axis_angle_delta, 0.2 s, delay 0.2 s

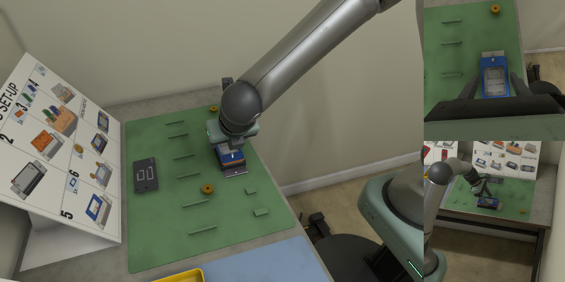R 458 -242 46, -1 -52 -86, -100 0 1, 67. Camera 596 238 498, -15 -73 -67, -97 26 -6

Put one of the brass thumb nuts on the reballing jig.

position: 0.0 -0.2 0.7; rotation: 0.62 -0.31 -0.72 0.4
